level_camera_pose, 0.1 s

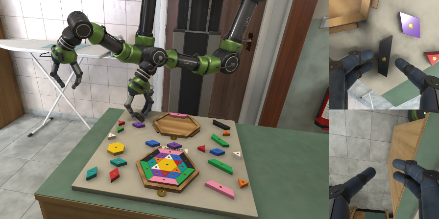R -364 329 833, 0 100 0, 100 0 8, 27, tips 0 -23 145, 12 22 147, -12 22 147. L -82 430 814, 0 100 0, -82 0 -57, 35, tips 0 27 146, 12 -25 146, -12 -25 146. Base. Camera 1307, 2 45 89, 100 -5 0
R409582458500600500600500508027t500500500i500500500m500500500 L479608454500600500418500443035t500500500i500500500m500500500 B500500500

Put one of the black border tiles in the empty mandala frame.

Rt500501500m500501500 L479609454500600500418500443035i500500501m500500501
